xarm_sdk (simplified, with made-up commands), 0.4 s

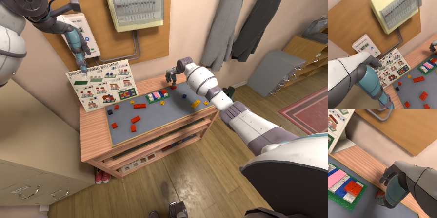R 880 -347 859, 0 1 -100, 99 16 0, 42, tips 21 27 153, 33 89 154, 9 89 154. L 688 129 1250, 0 0 -100, -100 0 0, 119, tips 22 14 152, 30 -130 154, 6 -130 154. Camera 150 -26 1497, 59 -21 -78, -33 -94 0
right.set_servo_cartesian([880.2, -347.2, 859.5, 179.7, -0.4, 99.0])
right.set_gripper_position(300)
right.move_thumb(21.2, 26.5, 152.6)
right.move_index(33.5, 89.1, 154.2)
right.move_middle(9.2, 88.8, 153.8)
left.set_servo_cartesian([688.2, 128.6, 1249.9, 179.9, 0.0, -90.0])
left.set_gripper_position(850)
left.move_thumb(21.6, 13.6, 151.9)
left.move_index(29.9, -129.6, 153.6)
left.move_middle(5.8, -130.2, 154.5)

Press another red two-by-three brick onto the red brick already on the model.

right.set_servo_cartesian([894.3, -376.4, 834.6, 179.5, -0.3, 100.2])
right.set_gripper_position(301)
right.move_thumb(21.3, 25.6, 153.1)
right.move_index(33.4, 89.7, 154.2)
right.move_middle(9.2, 89.8, 154.8)
left.set_servo_cartesian([688.2, 129.0, 1249.0, 179.8, -0.1, -90.0])
